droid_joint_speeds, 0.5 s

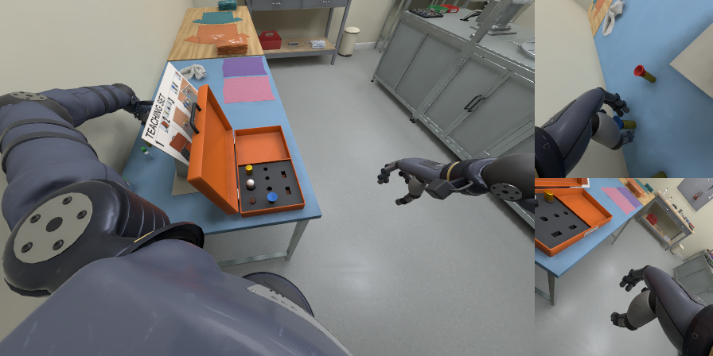R joints 95 52 -99 117 -105 50 -153, 503 -115 143, 0 1 -100, 71 70 0, 52, tips 15 13 124, 24 81 125, 6 80 126, -10 40 66, -22 39 59. L joints 96 83 -128 50 87 -34 16, 394 833 36, -19 17 -97, -75 -66 3, 33, tips 15 -23 124, 24 -71 125, 6 -71 125, -10 -40 66, -22 -40 59. Torso joints 651. Base. Head 32 54. Camera 112 38 552, 50 30 -81, 52 -85 0

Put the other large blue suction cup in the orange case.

[0.00, 0.00, 0.00, 0.00, 0.00, 0.00, 0.00, 0.46, 0.000, 0.000, 0.000, 0.000, 0.000, 0.000, 0.000, 0.000, 0.000, 0.000, 0.000, 0.000, 0.000, 0.000, 0.000, 0.00, 0.00, 0.00, 0.00, 0.00, 0.00, 0.00, 0.49, 0.000, 0.006, 0.000, 0.000, -0.007, 0.000, 0.000, -0.007, 0.000, 0.000, 0.000, 0.000, 0.002, 0.002, 0.002, 0.000, 0.000, 0.000, 0.000, 0.00, 0.00]
